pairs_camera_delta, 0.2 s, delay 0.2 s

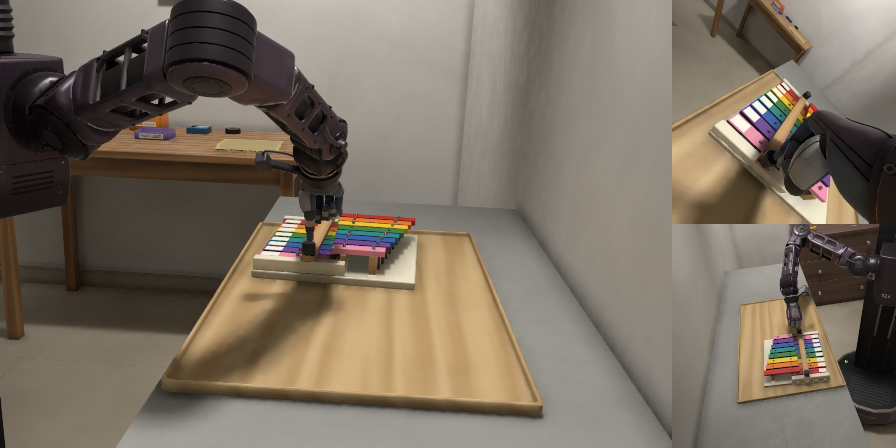R -38 17 1108, -4 96 27, 4 -27 96, 0, tips 18 37 67, 14 40 105, 5 37 62, -8 34 55, -19 33 50. Base. Camera 401, 4 -96 -27

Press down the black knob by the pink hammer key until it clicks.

position x=+0 y=+11 z=+3 rotation rx=-0.3 ry=+0.1 rz=-0.3 thumb thumb_x=+0 thumb_y=+0 thumb_z=+0 index index_x=+0 index_y=-2 index_z=+0 middle middle_x=+0 middle_y=+0 middle_z=+0 ring ring_x=+0 ring_y=+0 ring_z=+0 little little_x=+0 little_y=+0 little_z=+0 | base forward=+0 left=+0 turn_left=+0.0
